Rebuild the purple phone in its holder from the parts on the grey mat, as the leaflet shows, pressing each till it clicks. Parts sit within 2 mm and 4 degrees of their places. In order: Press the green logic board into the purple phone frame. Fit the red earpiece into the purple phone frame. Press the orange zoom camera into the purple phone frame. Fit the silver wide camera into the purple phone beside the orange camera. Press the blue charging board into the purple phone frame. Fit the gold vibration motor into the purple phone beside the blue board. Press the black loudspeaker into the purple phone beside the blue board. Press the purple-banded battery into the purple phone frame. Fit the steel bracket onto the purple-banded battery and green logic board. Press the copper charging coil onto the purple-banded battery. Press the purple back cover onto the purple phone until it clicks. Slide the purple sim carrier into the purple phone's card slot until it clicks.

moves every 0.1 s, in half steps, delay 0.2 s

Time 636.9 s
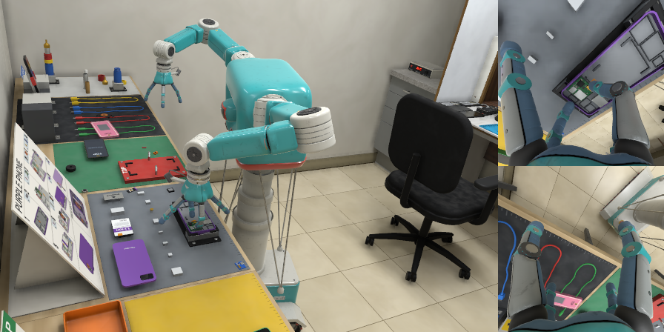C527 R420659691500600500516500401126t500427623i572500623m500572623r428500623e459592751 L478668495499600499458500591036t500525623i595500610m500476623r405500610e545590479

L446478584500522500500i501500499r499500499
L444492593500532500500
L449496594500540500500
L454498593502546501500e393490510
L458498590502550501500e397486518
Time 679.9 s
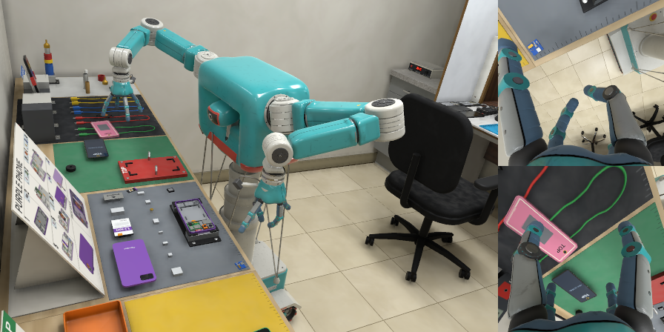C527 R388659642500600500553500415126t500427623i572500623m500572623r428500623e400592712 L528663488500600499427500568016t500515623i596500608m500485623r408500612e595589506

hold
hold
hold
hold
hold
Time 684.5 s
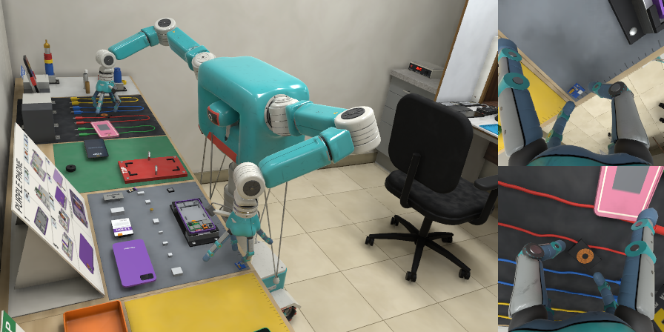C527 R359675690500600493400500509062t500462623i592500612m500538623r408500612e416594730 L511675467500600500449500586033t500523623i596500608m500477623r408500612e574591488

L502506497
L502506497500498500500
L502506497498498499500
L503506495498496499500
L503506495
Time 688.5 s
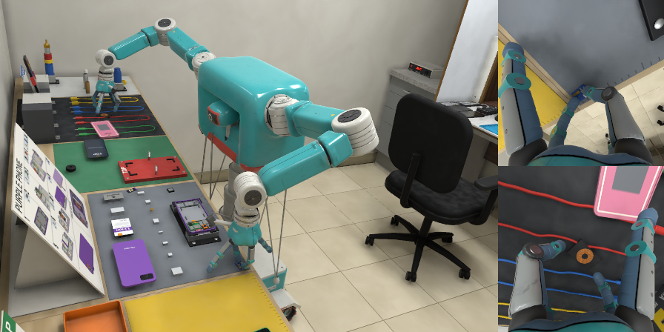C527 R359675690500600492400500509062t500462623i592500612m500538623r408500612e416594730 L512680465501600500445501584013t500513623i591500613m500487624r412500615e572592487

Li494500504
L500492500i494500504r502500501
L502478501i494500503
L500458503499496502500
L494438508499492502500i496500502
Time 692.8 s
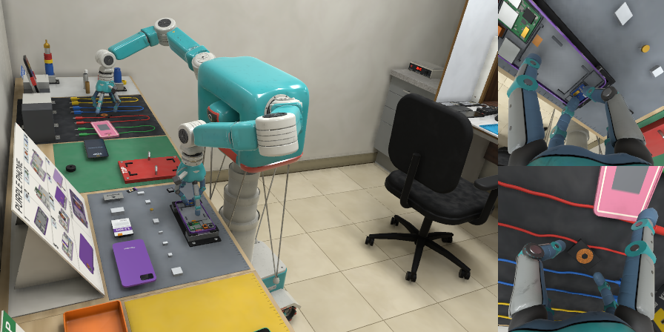C527 R359675690500600492400500509062t500462623i592500612m500538623r408500612e416594730 L472673522500600500409500458013t500513623i575500622m500487623r420500620e525595479

L502516501
L502520501
L502526501
L502530501
L500498500
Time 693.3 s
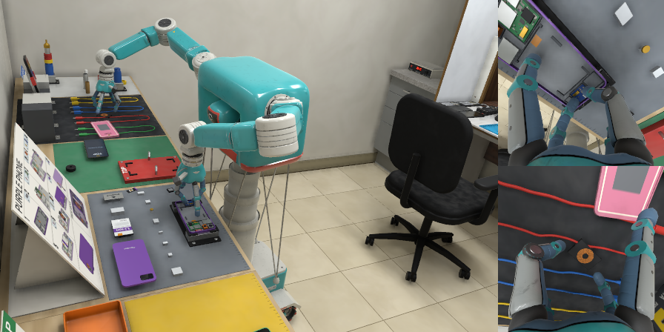C527 R359675690500600492400500509062t500462623i592500612m500538623r408500612e416594730 L472674522499600499409499458013t500512623i575500622m500486623r419500620e525596479

L502498501501500498500
hold
hold
hold
hold
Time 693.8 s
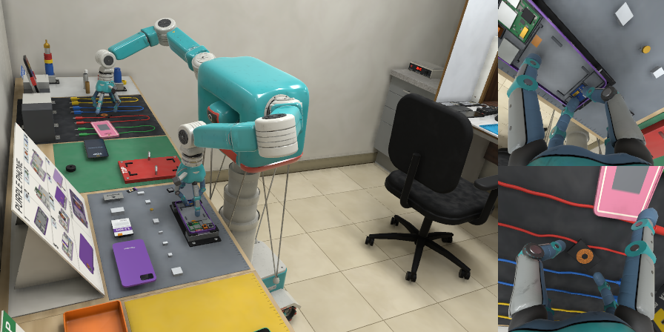C527 R359675690500600492400500509062t500462623i592500612m500538623r408500612e416594730 L472674522499600500409499458013t500512623i575500622m500486623r419500620e525596479

L502498501t500492496i502500500m500512494
Lt500498498i508500496m500505497r491500494
L502496501t500505499i514500492m500496499r486500490
L502494501t500508500m500493500r488500491
L500484500t500508501i511500492m500492501r494500495
L496476499500502500500t500504501i509500493r496500496
L482470497500512500500m500498500r496500496
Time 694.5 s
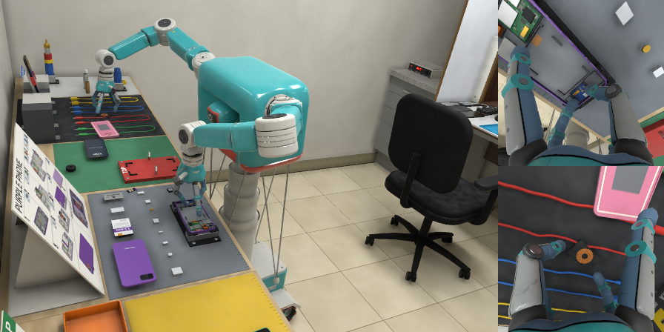C527 R359675690500600492400500509062t500462623i592500612m500538623r408500612e416594730 L472673522500600500409499458025t500519623i589500614m500481623r408500612e525595479

L467468494500524500500
L454476492501540498500
L445484491501552498500i501500499
L444492490500556500500
L446496489500556500500
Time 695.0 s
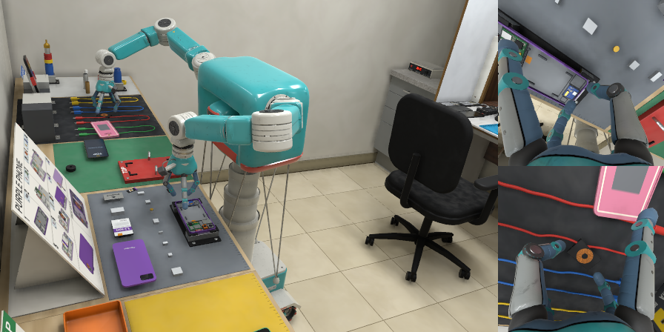C527 R359675690500600492400500509062t500462623i592500612m500538623r408500612e416594730 L462667521500600501401500485028t500521624i596500609m500480623r404500608e519594480

L451498490500554500500e463506511
L453502491500546500500e466506510
L454506492499534502500e465508512
L457510492499524502500
L464518492500514500500
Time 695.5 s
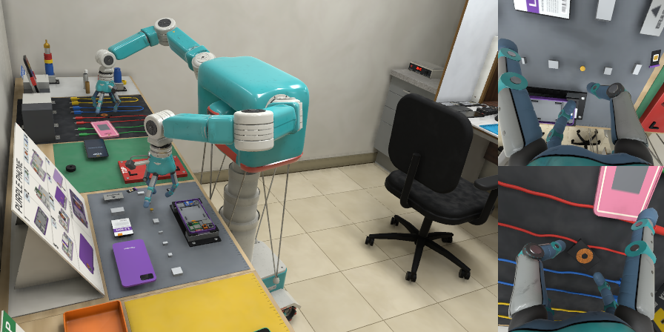C527 R359675690500600492400500509062t500462623i592500612m500538623r408500612e416594730 L448667518501600501404501529028t500521624i596500608m500480623r404500608e509596483

L475524494
L488522499
L497514500
L500506500
hold
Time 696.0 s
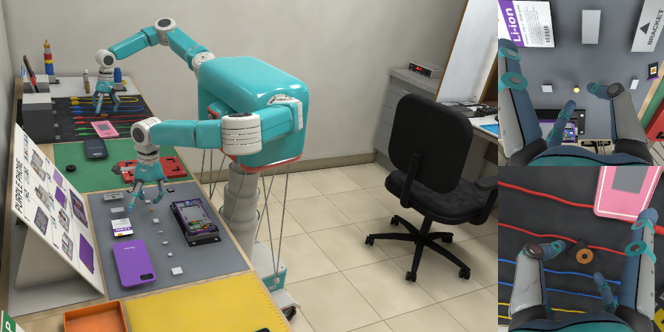C527 R359675690500600492400500509062t500462623i592500612m500538623r408500612e416594730 L442673517501600501406501535028t500521624i596500608m500480623r404500608e504600485

hold
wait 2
L507504497t500495499m500504500
L512510496499500502500
L515514496t500496500m500504500
L512514496t500498499i500500501m500503499r500500501
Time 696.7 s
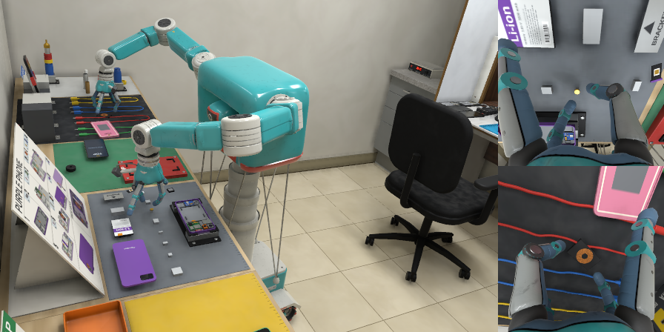C527 R359675690500600492400500509062t500462623i592500612m500538623r408500612e416594730 L443675516500600500406500534022t500517623i596500608m500482623r404500608e505601484

L507512497t500494497i497500503m500508496r502500502
L503510500t500499500i499500500m500502500r500500501
Lt500497499i499500501m500505498r502500502
Lt500495498i498500502m500507497r505500504
L502498501499500502500t500502501i503500497m500497501r500500499
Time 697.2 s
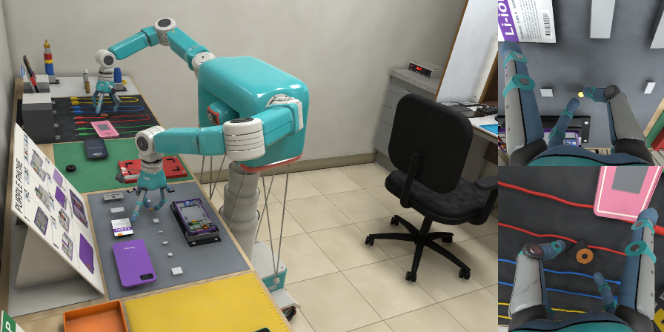C527 R359675690500600492400500509062t500462623i592500612m500538623r408500612e416594730 L445678515500600500406500534012t500513622i593500611m500487621r404500609e506602483

Lm500495503r497500497
Lr494500494
Lt500498501m500501502r495500496
Lt500496501m500504501
Lt500495500m500505500
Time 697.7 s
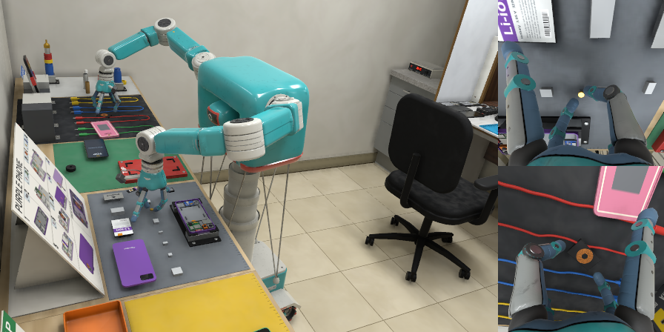C527 R359675690500600492400500509062t500462623i592500612m500538623r408500612e416594730 L445678515500600500406500534015t500514623i593500611m500486623r406500611e506602483

L500496500t500495500m500506500
Lt500495500m500506500
Lt500495500m500506500
Lt500495500m500506499
Lt500498498i503500498m500506496r501500500
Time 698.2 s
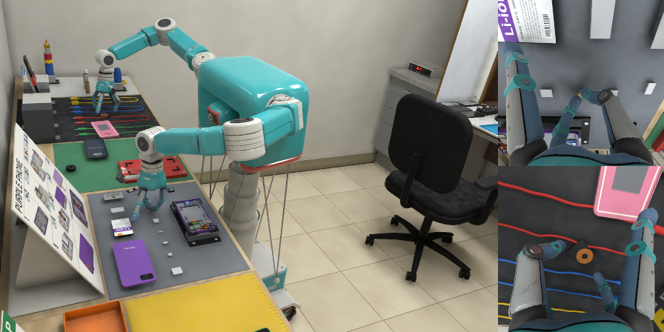C527 R359675690500600492400500509062t500462623i592500612m500538623r408500612e416594730 L445678515500600500406500534000t500506623i593500611m500493624r404500608e506602483

Lt500496497i501500499m500509494r503500502
Lt500492496i498500502m500513493r505500504
Lt500491496i495500504r505500504
L502496501i495500504m500513493r505500504
L502486501t500491495i495500504r505500504
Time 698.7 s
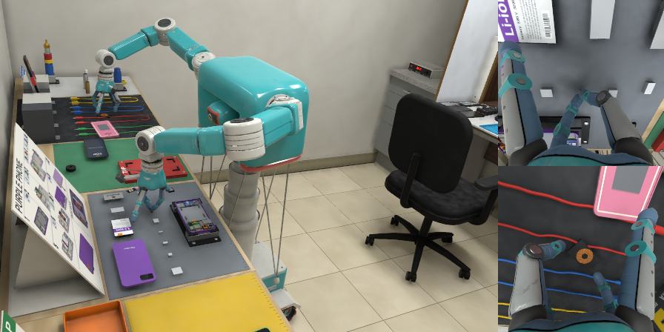C527 R359675690500600492400500509062t500462623i592500612m500538623r408500612e416594730 L444678515499600500406500534000t500505623i592500612m500495623r408500612e506602483

L504472501500502500500i495500504r506500504
L512458504500512500500i495500504r506500504
L523450506500524500500i497500502r506500504
L539456510500540500500i498500501r506500503
L556468515501552498500r506500503
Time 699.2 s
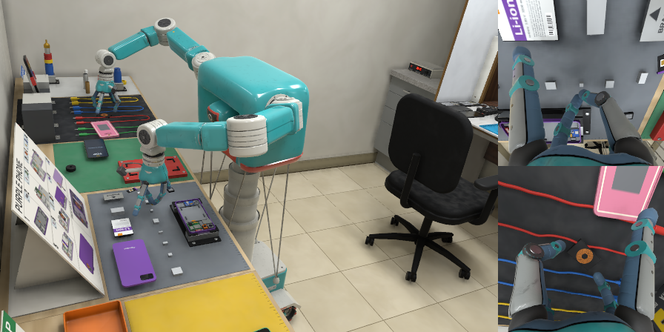C527 R359675690500600492400500509062t500462623i592500612m500538623r408500612e416594730 L447670516500600500410500543000t500505623i585500617m500495624r416500618e509598483

L563480515501558498500i498500501r505500503
L563490515500558500500i496500502r505500502e540488492
L560496515500552500500
L557496516500546500500i496500502
L557500516501534498500i496500502
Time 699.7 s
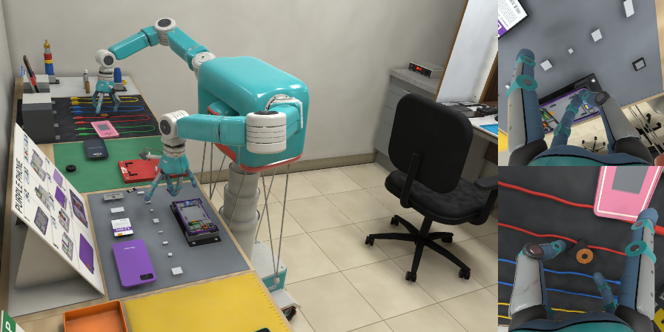C527 R359675690500600492400500509062t500462623i592500612m500538623r408500612e416594730 L462666520500600500442500581000t500505623i581500619m500495624r424500622e521594480

L556502515498522499500i496500502
L548506512500512500500
L539510510i498500501
L524512507i498500501
L512512504
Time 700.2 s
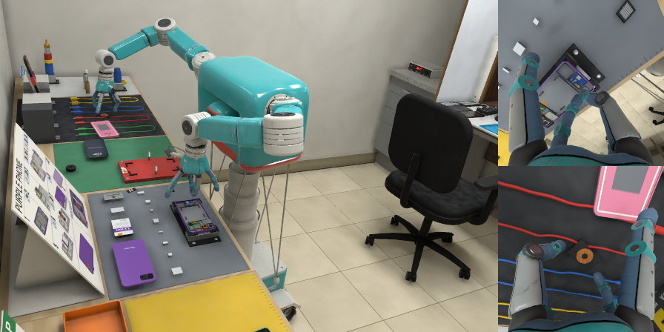C527 R359675690500600492400500509062t500462623i592500612m500538623r408500612e416594730 L476668523500600500458500591000t500505623i577500621m500495624r425500622e530594478

L504508501
hold
L502498501
hold
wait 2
L500500500
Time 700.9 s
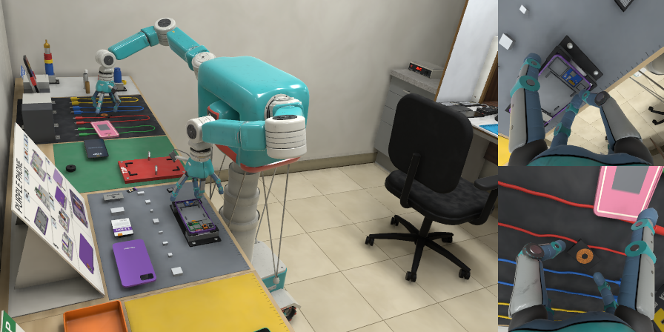C527 R359675690500600492400500509062t500462623i592500612m500538623r408500612e416594730 L477670524500600500458500591000t500505623i576500622m500495624r425500622e530595478

L502502501498500499500
L502506501
L502506501
L502508501
L502508501
L500508500
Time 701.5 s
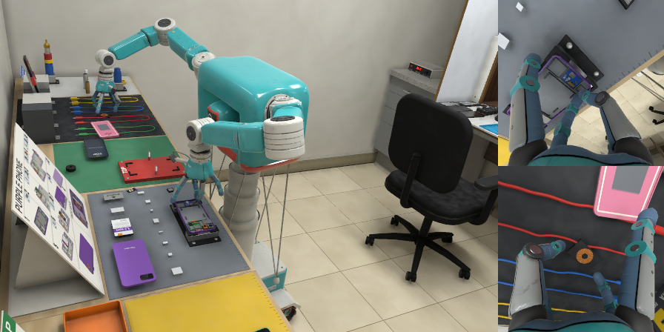C527 R359675690500600492400500509062t500462623i592500612m500538623r408500612e416594730 L477672524501600500458501591000t500505623i576500622m500495624r425500622e529597478

L500508500
L502510501
L502510501
L502514501
L502518501e493504500
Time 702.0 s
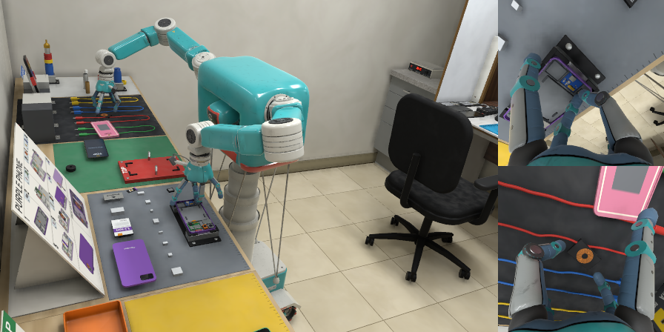C527 R359675690500600492400500509062t500462623i592500612m500538623r408500612e416594730 L477674524500600499458501591000t500505623i576500622m500495624r425500622e529598478

L503522500m500514492
L503526500
L501498498
hold
L500500500500500500500
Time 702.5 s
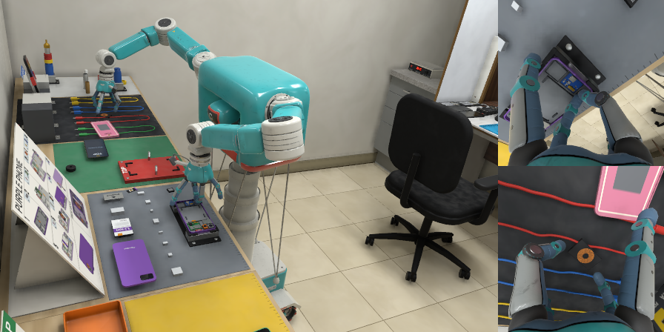C527 R359675690500600492400500509062t500462623i592500612m500538623r408500612e415594730 L477674524500600499458501591000t500505623i576500622m500495624r425500622e528597478

hold
hold
L502500501
L503500502t500493496i502500499m500511493r498500499
L503498502t500502498i510500495m500501497r490500495
Lt500512499i512500493m500489499r483500490
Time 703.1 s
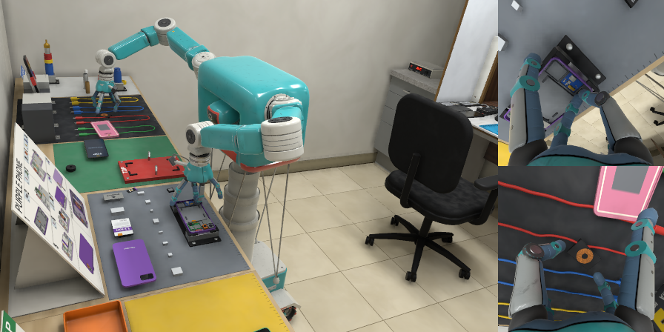C527 R359675690500600492400500509062t500462623i592500612m500538623r408500612e416594730 L477674524500600499458501591000t500505623i576500622m500495624r425500621e528597478

L502496501t500515500i516500489m500485500
L502488501i512500491r490500493
L499478502t500507501r494500495
L489472512500498500500i504500496r496500497
L473466532500496500500r497500498
